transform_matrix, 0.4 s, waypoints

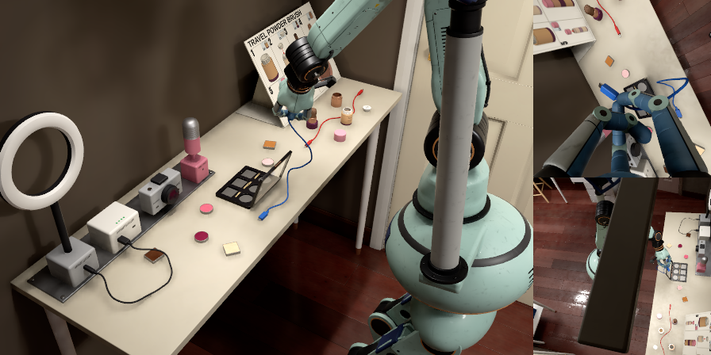R 398 -43 360, 36 -39 -85, -33 80 -50, 12, tips 0 28 101, 7 -3 141, -6 -3 140. Base. Camera -201 1034 1084, 42 -68 -60, -85 -53 0
matrix: -0.870 -0.333 0.364 0.398 -0.467 0.796 -0.385 -0.043 -0.162 -0.505 -0.848 0.360; gripper: 0.012; thumb: 0.000 0.028 0.101; index: 0.007 -0.003 0.141; middle: -0.006 -0.003 0.140
base: 0.000 0.000 0.000

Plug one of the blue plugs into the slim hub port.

matrix: -0.598 -0.644 0.477 0.432 -0.775 0.617 -0.138 0.095 -0.206 -0.452 -0.868 0.367; gripper: 0.016; index: -0.008 -0.004 0.131; middle: 0.010 -0.005 0.130
